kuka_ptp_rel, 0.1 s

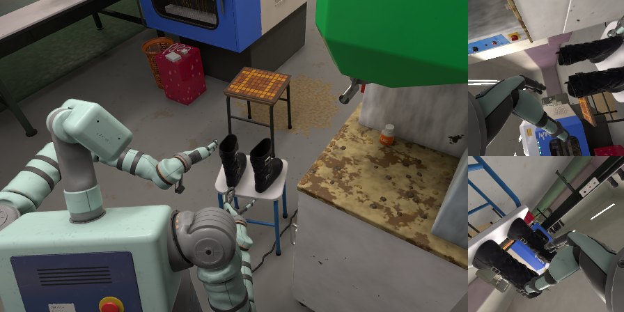R joints 2 8 1 114 -38 1 -43, 528 -285 546, 83 -55 -5, 55 84 1, 75, tips 13 -5 104, 18 81 107, 4 84 105. L joints 116 22 -97 99 22 -80 73, 614 -161 703, 87 5 -49, -21 94 -27, 81, tips 13 10 103, 18 -89 104, 3 -90 105. Torso joints 24. Camera -232 -350 1509, 71 7 -71, 0 -100 -10

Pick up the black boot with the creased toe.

R: PTP_REL {A1 -1.47, A2 1.89, A3 -0.55, A4 0.92, A5 0.36, A6 1.57, A7 0.48}
R: GRIP(74.9)
L: PTP_REL {A1 -0.14, A2 -1.26, A3 -2.55, A4 -2.13, A5 -4.46, A6 2.35, A7 -0.30}
